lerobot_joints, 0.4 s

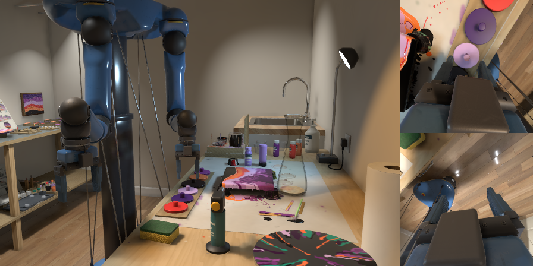R joints 45 9 104 0 -113 -45, 363 -499 132, 0 0 -100, 1 -100 0, 94. L joints -40 -4 106 2 -87 -9, 371 -43 70, 17 -19 -97, -76 -65 0, 60. Torso joints 757. Base. Camera 1138 -967 426, -60 78 -15, 79 61 -1
{"right_j1.pos": 45.1, "right_j2.pos": 8.9, "right_j3.pos": 103.7, "right_j4.pos": 0.2, "right_j5.pos": -112.5, "right_j6.pos": -45.3, "right_grip.pos": 100, "left_j1.pos": -40.5, "left_j2.pos": -3.7, "left_j3.pos": 105.8, "left_j4.pos": 2.0, "left_j5.pos": -87.2, "left_j6.pos": -8.6, "left_grip.pos": 64, "t1.pos": 756.9, "forward.pos": 0.0, "left.pos": 0.0, "turn_left.pos": 0.0}

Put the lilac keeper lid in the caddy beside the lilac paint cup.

{"right_j1.pos": 45.1, "right_j2.pos": 8.9, "right_j3.pos": 103.7, "right_j4.pos": 0.2, "right_j5.pos": -112.6, "right_j6.pos": -45.4, "right_grip.pos": 100, "left_j1.pos": -40.7, "left_j2.pos": -2.7, "left_j3.pos": 99.0, "left_j4.pos": 1.9, "left_j5.pos": -81.5, "left_j6.pos": -8.6, "left_grip.pos": 41, "t1.pos": 756.9, "forward.pos": 0.1, "left.pos": 0.2, "turn_left.pos": 0.0}
